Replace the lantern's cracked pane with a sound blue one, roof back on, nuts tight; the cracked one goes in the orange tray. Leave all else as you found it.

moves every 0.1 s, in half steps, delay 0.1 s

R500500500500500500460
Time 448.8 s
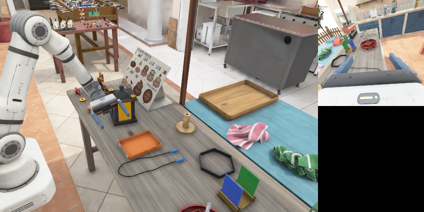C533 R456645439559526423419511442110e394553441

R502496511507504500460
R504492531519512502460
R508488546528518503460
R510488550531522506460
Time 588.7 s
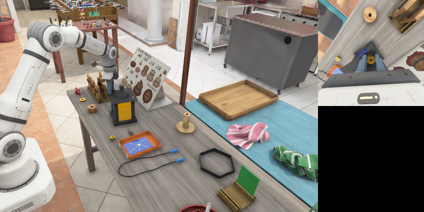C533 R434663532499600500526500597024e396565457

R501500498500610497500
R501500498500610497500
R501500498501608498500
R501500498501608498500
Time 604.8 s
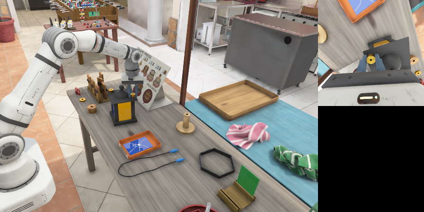C533 R466660517500600500401500489024e411567451

R500512500
R500510500
R500500500
hold
hold
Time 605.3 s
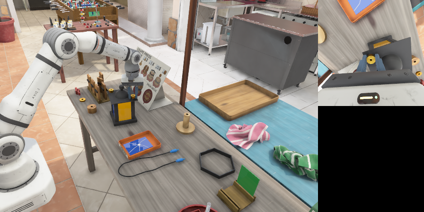C533 R466662517500600500401500489024e411568452

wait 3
R500500500500506500500
R500500500500542500500
R500500500501580498500
R500500500501598498500
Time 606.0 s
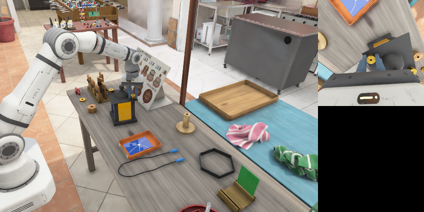C533 R466662517500600500400500509024e411568452

R500500500501602498500
R500500500501604498500
R500500500501604498500
R502500501501604498500
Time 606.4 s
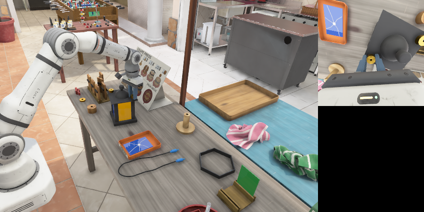C533 R466662517499600500432500574024e411568452

R503500500500604497500
R503500500500604497500
R501500498500602497500
R501500498500602497500
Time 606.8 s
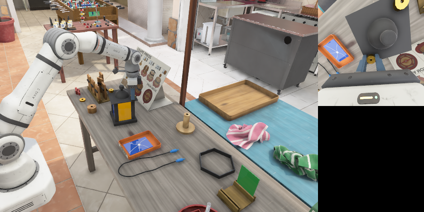C533 R466662517499600500501500600024e412568452

R501500498500604497500
R501500498500604497500
R501500498500604497500
R501500498500604497500
